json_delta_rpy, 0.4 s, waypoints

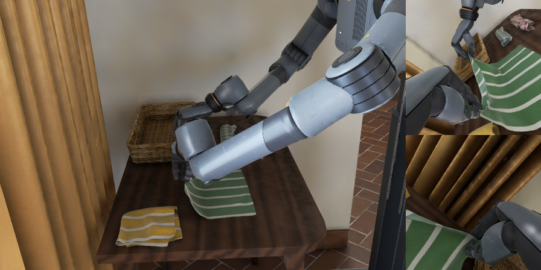R 586 -109 126, 32 0 -95, 95 3 32, 0, tips 15 40 124, 24 50 125, 6 53 126, -13 48 121. L 569 142 137, 14 -21 -97, -15 96 -23, 0, tips 15 -45 124, 24 -51 125, 6 -50 126, -13 -47 121. Base. Camera 538 1063 648, -1 -92 -40, -100 3 -4

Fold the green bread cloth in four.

{"right": {"position": {"x": -28.3, "y": -7.9, "z": -15.7}, "rotation": {"roll": 0.3, "pitch": -2.0, "yaw": 0.0}, "thumb": {"thumb_x": 5.7, "thumb_y": 31.4, "thumb_z": -15.0}, "index": {"index_x": -1.9, "index_y": -18.7, "index_z": -9.0}, "middle": {"middle_x": 0.0, "middle_y": -13.5, "middle_z": -7.1}, "ring": {"ring_x": 0.5, "ring_y": 0.0, "ring_z": 0.0}}, "left": {"position": {"x": -32.3, "y": -6.3, "z": -15.7}, "rotation": {"roll": 0.3, "pitch": 2.9, "yaw": -2.4}, "thumb": {"thumb_x": 6.4, "thumb_y": -31.1, "thumb_z": -15.5}, "index": {"index_x": -1.8, "index_y": 19.8, "index_z": -9.4}, "middle": {"middle_x": 0.0, "middle_y": 11.8, "middle_z": -6.4}, "ring": {"ring_x": -0.4, "ring_y": 0.1, "ring_z": 0.0}}}
